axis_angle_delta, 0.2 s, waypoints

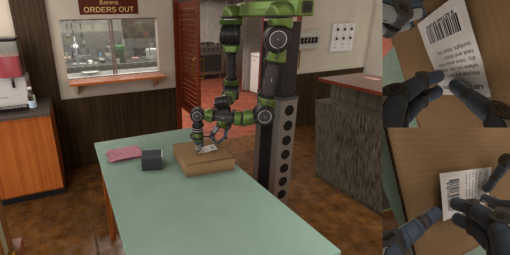R 278 -10 115, 44 -3 -90, 90 -7 44, 11, tips 0 -15 145, 12 13 146, -12 14 147. L 380 -16 95, -31 -52 -80, 41 68 -60, 6, tips 0 12 145, 12 -11 147, -12 -11 147. Base. Camera 1014 1479 805, -34 -88 -34, -93 37 -2

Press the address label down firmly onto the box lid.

right position: -0.4 -2.2 0.5; rotation: 0.05 -0.43 0.90 1.1; gripper: 1.2; thumb: 0.0 0.0 0.0; index: 0.0 0.1 0.0; middle: 0.0 0.0 0.0
left position: 0.0 0.1 -0.5; rotation: 0.96 -0.24 0.13 0.2; gripper: 2.6; thumb: 0.0 2.0 0.5; index: 0.0 0.0 0.0; middle: 0.0 0.0 0.0
